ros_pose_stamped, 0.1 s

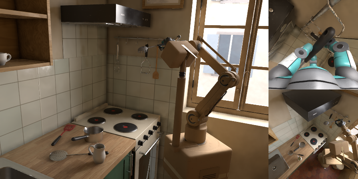R 420 110 1572, 98 22 0, 5 -18 -98, 36, tips 0 -13 121, 32 19 121, -30 17 120. Camera -1180 927 1628, 91 -33 -24, -33 -94 4
pose: {position: {x: 0.4203, y: 0.1103, z: 1.5718}, orientation: {x: -0.591, y: 0.386, z: -0.493, w: 0.509}}
gripper: {position: 0.0356}
thumb: {thumb_x: 0.0000, thumb_y: -0.0130, thumb_z: 0.1208}
index: {index_x: 0.0324, index_y: 0.0187, index_z: 0.1207}
middle: {middle_x: -0.0297, middle_y: 0.0171, middle_z: 0.1203}

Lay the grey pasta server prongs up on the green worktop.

pose: {position: {x: 0.4177, y: 0.1497, z: 1.5575}, orientation: {x: -0.615, y: 0.354, z: -0.501, w: 0.496}}
gripper: {position: 0.0207}
thumb: {thumb_x: 0.0000, thumb_y: -0.0037, thumb_z: 0.1154}
index: {index_x: 0.0301, index_y: 0.0175, index_z: 0.1202}
middle: {middle_x: -0.0269, middle_y: 0.0162, middle_z: 0.1197}
